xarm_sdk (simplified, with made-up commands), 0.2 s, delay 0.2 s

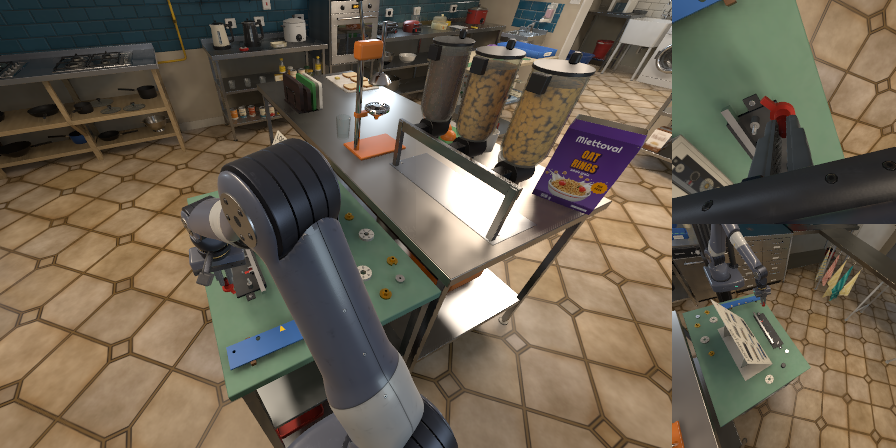R 536 181 107, 13 5 -99, 7 100 6, 9. Base. Camera 17 119 693, 67 -31 -67, -42 -91 0
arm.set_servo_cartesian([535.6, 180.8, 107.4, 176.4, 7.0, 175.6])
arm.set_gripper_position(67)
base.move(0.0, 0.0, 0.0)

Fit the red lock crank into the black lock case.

arm.set_servo_cartesian([599.0, 147.3, 100.1, 173.4, 7.5, 190.6])
arm.set_gripper_position(2)
base.move(-0.1, 0.0, 0.0)
